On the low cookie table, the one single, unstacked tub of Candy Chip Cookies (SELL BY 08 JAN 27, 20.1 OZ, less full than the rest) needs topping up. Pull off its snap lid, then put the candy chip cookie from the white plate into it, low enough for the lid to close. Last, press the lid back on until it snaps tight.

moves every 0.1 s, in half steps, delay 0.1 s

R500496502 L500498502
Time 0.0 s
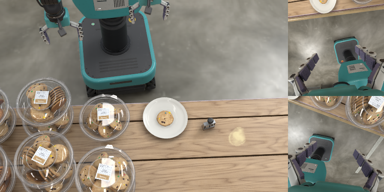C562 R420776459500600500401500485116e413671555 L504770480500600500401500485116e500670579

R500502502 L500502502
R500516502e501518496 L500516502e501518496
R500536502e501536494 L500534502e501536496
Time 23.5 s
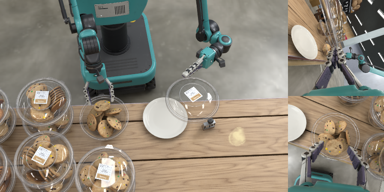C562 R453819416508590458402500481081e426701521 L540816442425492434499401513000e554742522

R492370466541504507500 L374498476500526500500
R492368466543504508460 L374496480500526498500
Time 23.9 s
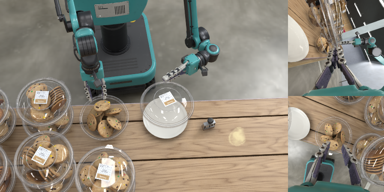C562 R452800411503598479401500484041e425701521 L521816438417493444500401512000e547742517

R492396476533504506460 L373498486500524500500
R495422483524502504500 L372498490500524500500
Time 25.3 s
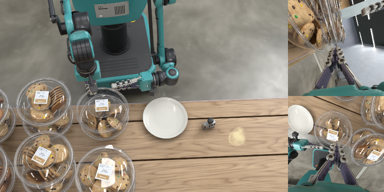C562 R451782406500600500401500486000e426710511 L468825433403493475504401511000e518751501

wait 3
R502496502
L502498502
R501496504
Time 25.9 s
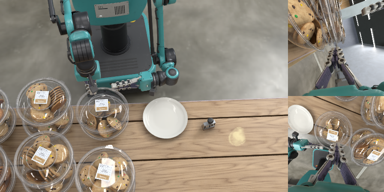C562 R451782406500600500401500486000e426710511 L468825434403493475504401511000e518751501

hold
hold
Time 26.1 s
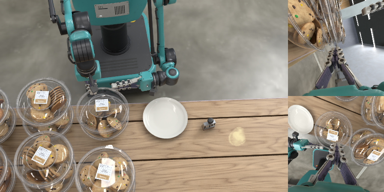C562 R451782406500600500401500486000e426710511 L469825434403493475504401511000e518751501

R500496502
L500496500
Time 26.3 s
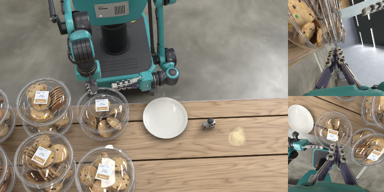C562 R451782406500600500401500486000e426709511 L469825434403493475504401511000e519752501

R500498500 L500498500
R502510500 L500508500502502498500
R506524499 L500520502504500499500
R511546496 L500528500507500497500
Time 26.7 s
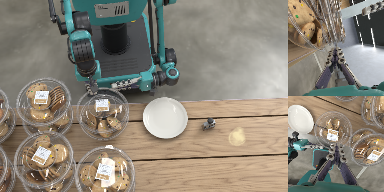C562 R451783406500600500401500486000e426710510 L469826433403493476504401511000e519753501

R516564493 L500532500509500497500
R518578491 L500532500509500495500
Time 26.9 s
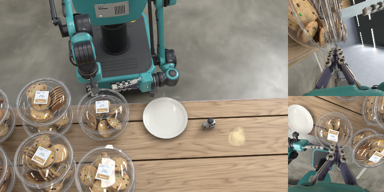C562 R452788406500600500401500486000e427712509 L469828433403494475504400509000e519755500

R518582491 L498534500509500495500
R516580493 L498530502509500495500
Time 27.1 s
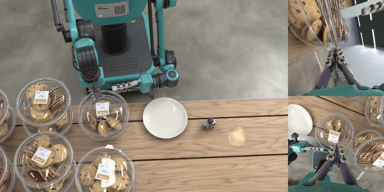C562 R454795405500600500401500486000e428714507 L469832433403496475502400506000e519756500

R513574494 L498528502507500497500
R509564497 L500524502507500497500
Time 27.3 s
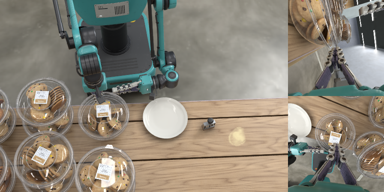C562 R455802404500600500401500486000e429717505 L469835433403498475501400503000e519758500

R506556499 L500520502505500497500
R502552500 L502512502
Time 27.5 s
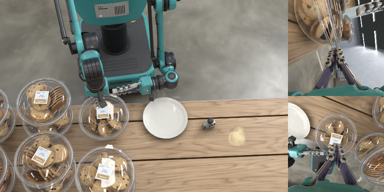C562 R456808403500600500401500486000e430719503 L469837433403499475501400501000e519759500

R502550500 L500504502502500498522
R500544500
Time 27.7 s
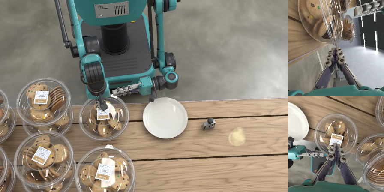C562 R456813403500600500401500486000e430721502 L469838433403500475500400500000e519760500

R500534502 L500498502500500500500
R500520502 L500496502
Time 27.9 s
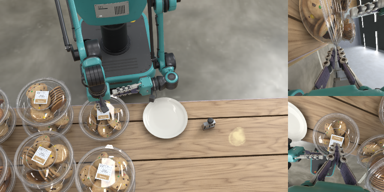C562 R457817403500600500401500486000e430722501 L469838433403500475500400500028e519760500

hold
hold
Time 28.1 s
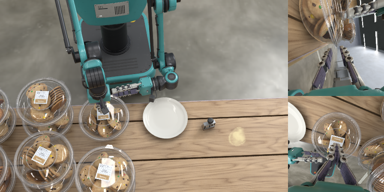C562 R457819403500600500401500486000e430722501 L469838433403500475500400500028e519760500

hold
hold
hold
